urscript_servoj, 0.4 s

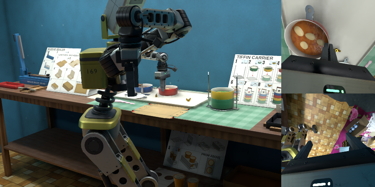R joints 119 12 69 104 60 96 58, 160 -554 1116, 0 0 -100, 0 -100 0, 110. L joints 107 110 -119 82 -94 76 -58, 213 650 830, 0 0 -100, -53 -85 0, 3. Torso joints 389. Base. Camera 279 -1590 1349, -9 97 -23, 100 8 -5
servoj([2.0683, 0.2129, 1.2099, 1.8070, 1.0394, 1.6718, 1.0045]) # right
rq_move(0) # right
servoj([1.8740, 1.9183, -2.0843, 1.4232, -1.6399, 1.3329, -1.0162]) # left
rq_move(247) # left
set_torso([0.389])
set_base([0.000, 0.000, 0.0000])

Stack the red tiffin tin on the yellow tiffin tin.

servoj([2.0682, 0.2137, 1.2104, 1.8049, 1.0396, 1.6723, 1.0059]) # right
servoj([1.8579, 1.9117, -1.9317, 1.5309, -1.6544, 1.4841, -0.9059]) # left
rq_move(255) # left
set_base([0.000, 0.000, 0.0001])
